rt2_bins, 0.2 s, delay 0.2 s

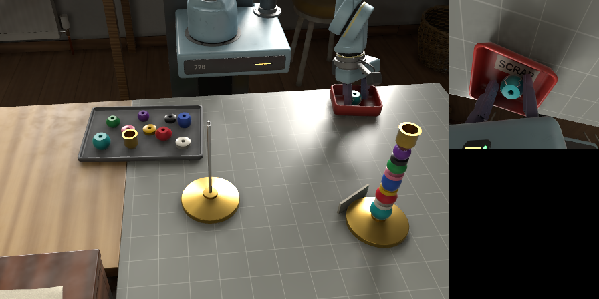R 453 292 23, 21 10 -97, 45 -89 0, 45. Camera 1293 -91 656, -74 8 -67, 10 100 0

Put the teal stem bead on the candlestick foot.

0 129 125 140 128 128 128 97
